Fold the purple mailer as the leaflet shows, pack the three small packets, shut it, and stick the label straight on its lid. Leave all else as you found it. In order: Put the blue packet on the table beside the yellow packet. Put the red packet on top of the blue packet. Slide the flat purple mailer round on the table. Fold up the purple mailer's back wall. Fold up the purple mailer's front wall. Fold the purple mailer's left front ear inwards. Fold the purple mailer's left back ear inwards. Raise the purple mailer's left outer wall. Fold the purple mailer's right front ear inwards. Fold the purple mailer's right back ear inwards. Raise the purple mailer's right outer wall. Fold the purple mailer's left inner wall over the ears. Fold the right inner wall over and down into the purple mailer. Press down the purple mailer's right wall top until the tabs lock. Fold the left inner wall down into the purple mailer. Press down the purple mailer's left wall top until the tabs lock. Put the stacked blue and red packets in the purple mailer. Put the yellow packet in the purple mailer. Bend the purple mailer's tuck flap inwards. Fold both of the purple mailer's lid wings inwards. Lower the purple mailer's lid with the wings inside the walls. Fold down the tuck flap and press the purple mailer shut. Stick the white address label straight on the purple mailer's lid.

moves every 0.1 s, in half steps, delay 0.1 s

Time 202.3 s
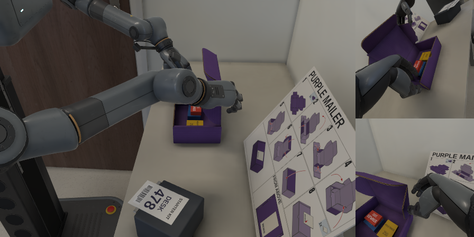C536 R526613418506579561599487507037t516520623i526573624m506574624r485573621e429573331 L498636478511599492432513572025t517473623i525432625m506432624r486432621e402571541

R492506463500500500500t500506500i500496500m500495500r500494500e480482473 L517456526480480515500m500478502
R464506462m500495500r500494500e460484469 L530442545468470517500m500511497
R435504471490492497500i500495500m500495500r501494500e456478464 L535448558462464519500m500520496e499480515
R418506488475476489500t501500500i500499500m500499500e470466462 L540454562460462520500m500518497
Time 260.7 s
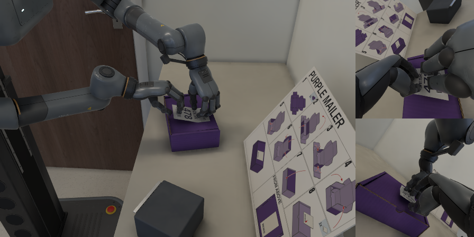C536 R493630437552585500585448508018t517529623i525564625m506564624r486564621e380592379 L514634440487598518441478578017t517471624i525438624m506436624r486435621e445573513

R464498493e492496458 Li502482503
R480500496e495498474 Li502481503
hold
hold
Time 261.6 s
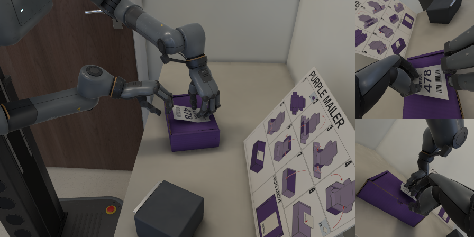C536 R486630436552585499585448508018t517530623i525564625m506564624r486564621e378592371 L514634440487597518441478577018t517471624i525437625m506435625r486435621e445573513

Lm500493503
Li502480502
hold
Li502480502m500493503
R502498495502500499500t500496500i500504500m500504500r500505500 L495524504
R487480481502498495500t500490500i501510500m500510500r499510500e491492461 L487506505
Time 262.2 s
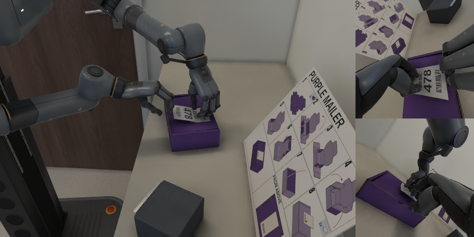C536 R487630436552585499585448508018t517530623i525564625m506564624r486564621e378592371 L514634440487597518441478577018t517471624i525436625m506435625r486435621e445573513

R473464463503496490500t500485500i501515500m500515500r499514500e478482436 L473492503m500494503
R472462444504496488500t500482500i502517500m500516500r499516500e472474425 L458492495i501487501m500497501
R477464432504496488500t500483500i502517500m500517500r498517500 L451498493i500496500m500503499
R481466426504496488500t500488500 L467510496i500501500m500506497
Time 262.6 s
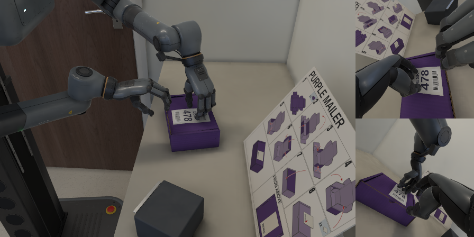C536 R482624428557582503582443509047t517516623i526579625m506579625r485578621e374588359 L509632440485597519441476577031t517471624i527418627m506429628r486435621e443573516

R484468427504494486500 L487520500i499514499m500506497
R486472429504496486500 L496526501i499516498
R489474436502496489500 L495532504i499516498
R494484464 L494530508i499513498
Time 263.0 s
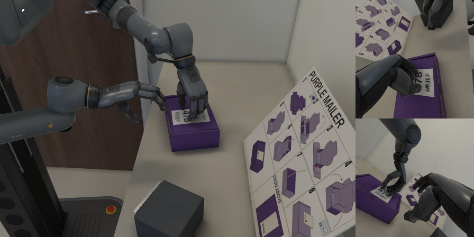C536 R478616412565576507575435510070t517504623i527590625m506590624r484590621e370579341 L505634438487598518441478578023t517471624i526427626m506435625r486435621e440575517

L491520511i499508499
R501502504500500500500 L483500512503498503500
L473484509
L463482496i500498500m500499501
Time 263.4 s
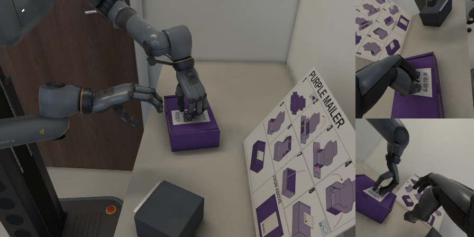C536 R477614407566574509574433510070t517504623i527590625m506590624r484590621e369575335 L503635439486597518441477577015t517470624i525441624m506437624r486435621e439575517

R499500498 L454492490i500496501
L468508494i500496501
L489518499i500497501
L500524500
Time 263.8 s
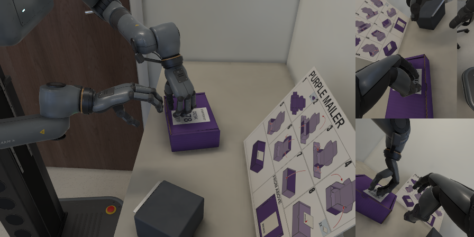C536 R477614407566574509573433510070t517504623i527590625m506590624r484590621e369575335 L495633438486597519440476577017t517470624i525438624m506436625r486435621e435577520

L500522500
hold
L496506508501500502500t500503500i501492501m500494501r500497500
L499472517494498496500t500508500i501485501m500488501r499492500
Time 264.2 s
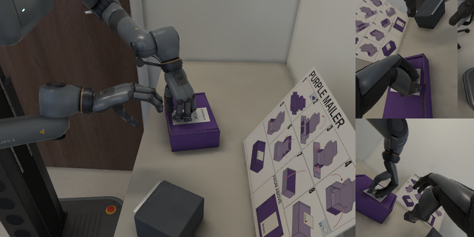C536 R477614407566574509573433510070t517504623i527590625m506590624r484590621e369575335 L496635438486597518440477577015t517470624i525440624m506438624r486435621e435577519

L507438532486496490500t500514500i502478500m500486500r499487500
L519432557483496487500t500517500i502482500m500483500r499485500
L525450578483496487500t500514500m500487500r499487500
L530462589483496487500
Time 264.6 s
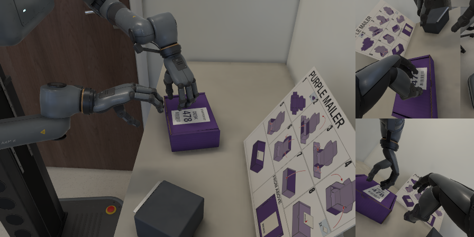C536 R477614407566574509574433510070t517504623i527590625m506590624r484590621e369575335 L498625445492599510437488577046t517483624i527419624m506423624r485423621e430574528

L534466592485494486500i500499500
L534466592485494486500
L531466591485496486500
L531466591485496486500
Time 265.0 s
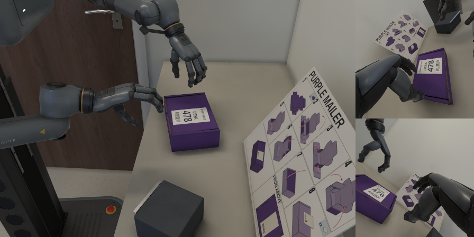C536 R477614407566574509574433510070t517504623i527590625m506590624r484590621e369575335 L505617464503600497434504575060t517491624i527415625m506415624r484415621e420566542

L530470581485494488500
L519482549491496492500
hold
hold
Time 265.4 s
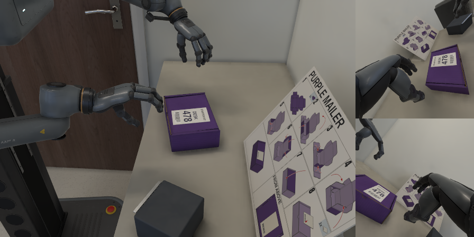C536 R477614408566574509574433510070t517504623i527590625m506590624r484590621e369575335 L511610480512598487433518572060t517492624i527415625m506415624r484415621e414557550

hold
hold
hold
R498498501
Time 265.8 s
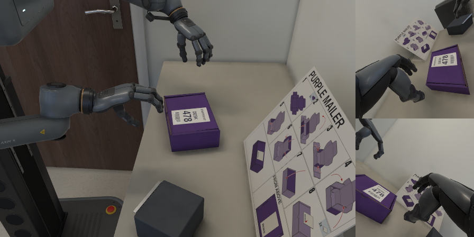C536 R477614407566574509574433510070t517504623i527590625m506590624r484590621e369575335 L511610480512598487433518572060t517492624i527415625m506415624r484415621e414557550

R494498502
hold
hold
hold
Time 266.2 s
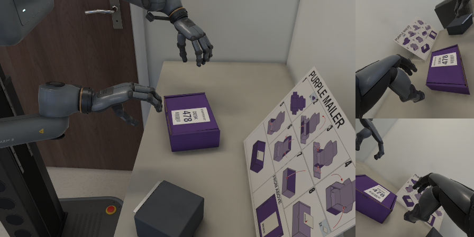C536 R477614408566574509574433510070t517504623i527590625m506590624r484590621e369574335 L511611480512598487433518572060t517492624i527415625m506415624r484415621e414557550

hold
hold
hold
hold
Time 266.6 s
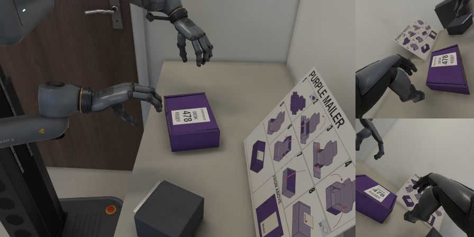C536 R477614408566574509574433510070t517504623i527590625m506590624r484590621e369574335 L511611480512598487433518572060t517492624i527415625m506415624r484415621e414557550

hold
hold
hold
hold
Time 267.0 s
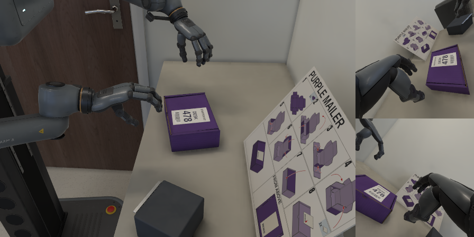C536 R477614408566574509574433510070t517504623i527590625m506590624r484590621e369575335 L511611480512598487433518572060t517492624i527415625m506415624r484415621e414557550

done
